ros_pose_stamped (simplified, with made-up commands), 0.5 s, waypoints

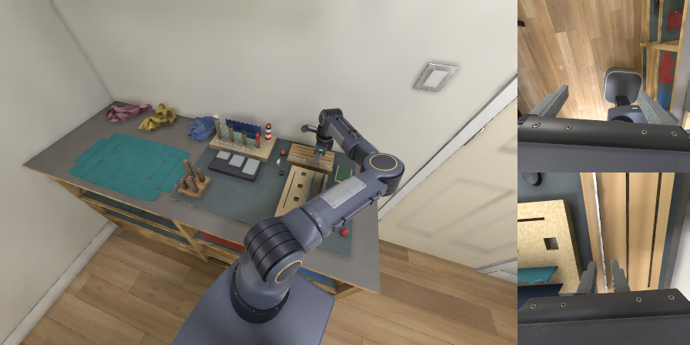R 122 -735 72, 1 0 -100, 23 -97 0, 22. L 481 292 497, 0 0 -100, 0 -100 0, 110. Base. Head -57 51. Camera 12 -65 747, 34 -52 -78, -84 -54 0
right_pose: {position: {x: 0.1223, y: -0.7349, z: 0.0717}, orientation: {x: -0.993, y: -0.115, z: -0.003, w: 0.001}}
right_gripper: {position: 0.0218}
left_pose: {position: {x: 0.4812, y: 0.2919, z: 0.4973}, orientation: {x: 1.000, y: 0.000, z: 0.000, w: 0.000}}
left_gripper: {position: 0.1100}
base: {forward: 0.0000, left: 0.0000, turn_left: 0.000}
head: {pan: -0.997, tilt: 0.899}

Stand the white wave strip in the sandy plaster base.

right_pose: {position: {x: 0.1218, y: -0.7349, z: 0.0500}, orientation: {x: -0.993, y: -0.115, z: 0.000, w: -0.001}}
left_pose: {position: {x: 0.4812, y: 0.2915, z: 0.4974}, orientation: {x: 1.000, y: 0.000, z: 0.000, w: 0.000}}
base: {forward: 0.0000, left: -0.0001, turn_left: 0.000}
